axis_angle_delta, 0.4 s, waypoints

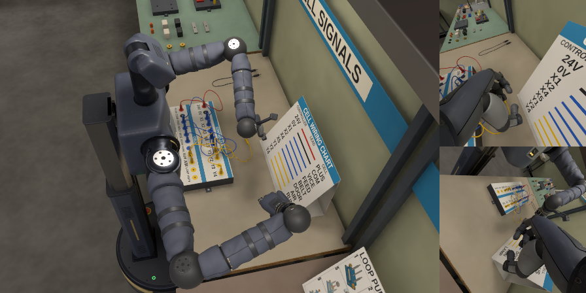R 387 -391 290, 24 12 -96, -40 92 1, 13, tips 18 27 107, 18 67 107, 7 43 74, -10 40 66, -22 39 60. L 487 36 174, 46 -2 -89, -4 -100 0, 13, tips 17 -27 106, 17 -67 108, 6 -43 74, -10 -40 66, -21 -40 59. Base. Camera 96 -918 1385, 13 60 -79, 98 -20 1

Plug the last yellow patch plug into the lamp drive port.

right position: 0.1 0.0 0.1; thumb: 0.0 0.0 0.0; index: 0.0 0.1 0.0; middle: 0.0 0.0 0.0; ring: 0.0 0.0 0.0; little: 0.0 0.0 0.0
left position: -0.6 2.3 -0.3; rotation: 0.00 0.01 1.00 25.4; gripper: 1.3; thumb: 0.0 0.0 0.0; index: 0.0 0.0 0.0; middle: 0.0 0.0 0.0; ring: 0.0 0.0 0.0; little: -0.1 0.0 0.0
base: 0.0 0.0 0.0
